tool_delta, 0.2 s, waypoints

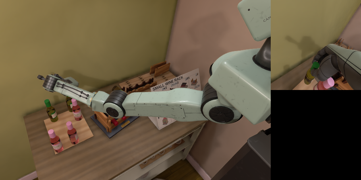R -376 808 788, -27 95 16, 52 0 86, 19, tips 19 38 148, 31 76 149, 7 76 149, -13 50 69. Base. Camera 1012, 4 70 72, 100 -6 0

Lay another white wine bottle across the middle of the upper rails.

R500502499500500499485t503529489i497484494m500486494r500501499 B500500500
